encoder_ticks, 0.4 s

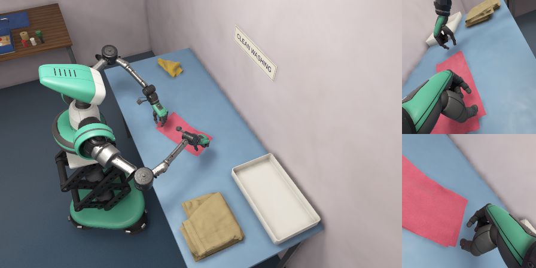R joints 73 60 -65 93 71 -56 10, 603 -265 863, -1 0 -100, 93 38 -1, 17, tips 15 24 125, 15 69 125, 6 44 74, -10 40 66, -22 40 59. L joints 114 41 -117 112 103 -32 3, 446 6 863, -15 -8 -99, -47 88 0, 17, tips 15 -24 124, 15 -69 125, 6 -43 74, -10 -41 66, -21 -39 59. Torso joints 205. Base. Camera 124 -1248 2320, 28 57 -77, 91 -42 2
2880,2727,1307,3109,2860,1410,2160,17,15,24,125,15,69,125,6,44,74,-10,40,66,-22,40,59,3346,2516,714,3317,3214,1683,2077,17,15,-24,124,15,-69,125,6,-43,74,-10,-41,66,-21,-39,59,205,0,0,2048

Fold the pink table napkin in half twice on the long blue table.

2873,2722,1306,3099,2866,1420,2141,17,15,24,125,15,70,126,6,44,74,-10,40,66,-21,40,58,3338,2509,709,3313,3203,1688,2076,17,15,-23,124,14,-70,125,6,-43,74,-10,-41,66,-20,-39,59,205,0,0,2048
